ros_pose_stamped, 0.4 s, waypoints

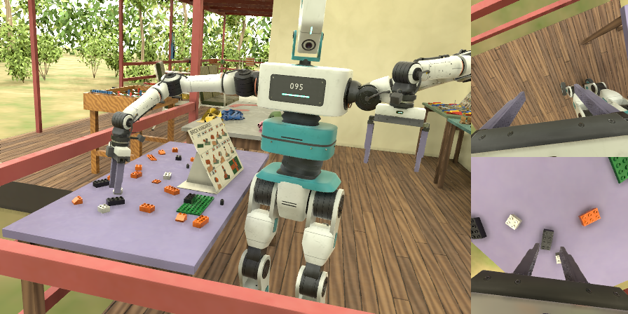R 420 -591 72, 10 -6 -99, 54 84 0, 52. L 329 361 325, 0 0 -100, 0 -100 0, 128. Base. Camera 1550 406 618, -88 -39 -26, -42 90 7
right_pose: {position: {x: 0.4205, y: -0.5909, z: 0.0719}, orientation: {x: 0.281, y: 0.958, z: -0.017, w: 0.056}}
right_gripper: {position: 0.0525}
left_pose: {position: {x: 0.3290, y: 0.3609, z: 0.3251}, orientation: {x: -1.000, y: 0.000, z: 0.001, w: 0.001}}
left_gripper: {position: 0.1280}
base: {forward: 0.0000, left: 0.0000, turn_left: 0.000}

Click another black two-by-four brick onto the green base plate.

right_pose: {position: {x: 0.4221, y: -0.5895, z: 0.0718}, orientation: {x: 0.281, y: 0.958, z: -0.017, w: 0.056}}
left_pose: {position: {x: 0.3283, y: 0.3616, z: 0.3252}, orientation: {x: -1.000, y: 0.000, z: 0.000, w: 0.000}}
base: {forward: 0.0000, left: 0.0001, turn_left: -0.015}
